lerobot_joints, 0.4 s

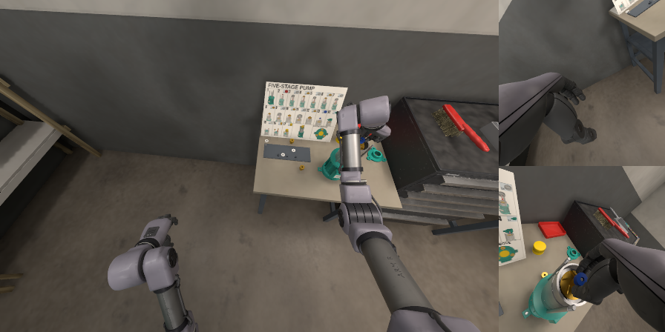R joints 43 19 74 -20 -101 59, 584 -521 1034, 0 0 -100, 22 -98 0, 22, tips 15 27 124, 22 64 125, 5 65 125, -12 43 56, -28 40 51. L joints -15 -8 140 -7 -88 -9, 347 263 915, -1 6 -100, -100 2 1, 59, tips 15 -10 125, 24 -84 126, 5 -84 125, -14 -85 122, -36 -84 109. Torso joints 478. Base. Camera 225 -9 1574, 48 -7 -87, -14 -99 0
{"right_j1.pos": 42.5, "right_j2.pos": 19.2, "right_j3.pos": 74.0, "right_j4.pos": -19.8, "right_j5.pos": -101.3, "right_j6.pos": 59.1, "right_grip.pos": 23, "right_thumb_x.pos": 14.9, "right_thumb_y.pos": 26.8, "right_thumb_z.pos": 124.1, "right_index_x.pos": 22.0, "right_index_y.pos": 63.9, "right_index_z.pos": 124.9, "right_middle_x.pos": 5.0, "right_middle_y.pos": 64.6, "right_middle_z.pos": 124.6, "right_ring_x.pos": -11.8, "right_ring_y.pos": 42.6, "right_ring_z.pos": 55.6, "right_little_x.pos": -27.7, "right_little_y.pos": 40.0, "right_little_z.pos": 50.5, "left_j1.pos": -14.9, "left_j2.pos": -7.7, "left_j3.pos": 140.0, "left_j4.pos": -6.6, "left_j5.pos": -88.4, "left_j6.pos": -8.6, "left_grip.pos": 62, "left_thumb_x.pos": 15.2, "left_thumb_y.pos": -9.7, "left_thumb_z.pos": 124.7, "left_index_x.pos": 23.9, "left_index_y.pos": -84.2, "left_index_z.pos": 125.8, "left_middle_x.pos": 5.0, "left_middle_y.pos": -84.1, "left_middle_z.pos": 125.1, "left_ring_x.pos": -14.2, "left_ring_y.pos": -84.9, "left_ring_z.pos": 121.6, "left_little_x.pos": -35.9, "left_little_y.pos": -84.3, "left_little_z.pos": 109.4, "t1.pos": 477.9, "forward.pos": 0.0, "left.pos": 0.0, "turn_left.pos": 0.0}

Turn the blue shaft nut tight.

{"right_j1.pos": 31.3, "right_j2.pos": 34.9, "right_j3.pos": 90.7, "right_j4.pos": 21.7, "right_j5.pos": -87.4, "right_j6.pos": 18.7, "right_grip.pos": 30, "right_thumb_x.pos": 14.0, "right_thumb_y.pos": 24.7, "right_thumb_z.pos": 123.1, "right_index_x.pos": 22.0, "right_index_y.pos": 67.4, "right_index_z.pos": 124.9, "right_middle_x.pos": 5.0, "right_middle_y.pos": 68.0, "right_middle_z.pos": 124.6, "right_ring_x.pos": -11.6, "right_ring_y.pos": 42.5, "right_ring_z.pos": 55.7, "right_little_x.pos": -27.5, "right_little_y.pos": 39.9, "right_little_z.pos": 50.7, "left_j1.pos": -14.9, "left_j2.pos": -7.9, "left_j3.pos": 140.0, "left_j4.pos": -6.8, "left_j5.pos": -88.3, "left_j6.pos": -8.8, "left_grip.pos": 62, "left_thumb_x.pos": 15.3, "left_thumb_y.pos": -9.4, "left_thumb_z.pos": 124.7, "left_index_x.pos": 23.6, "left_index_y.pos": -84.4, "left_index_z.pos": 125.8, "left_middle_x.pos": 5.0, "left_middle_y.pos": -84.2, "left_middle_z.pos": 125.1, "left_ring_x.pos": -14.4, "left_ring_y.pos": -84.6, "left_ring_z.pos": 121.6, "left_little_x.pos": -35.5, "left_little_y.pos": -84.4, "left_little_z.pos": 109.4, "t1.pos": 478.0, "forward.pos": 0.0, "left.pos": 0.0, "turn_left.pos": 0.0}
